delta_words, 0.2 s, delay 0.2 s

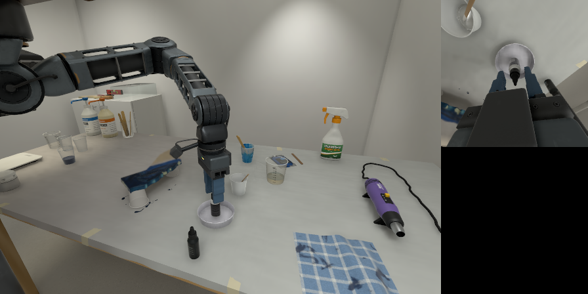R -26 320 474, 0 100 -1, 42 -1 -91, 42. Camera 397, -1 37 93, 100 3 0

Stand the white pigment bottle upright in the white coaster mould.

R right 1 up 68 tipaway 0
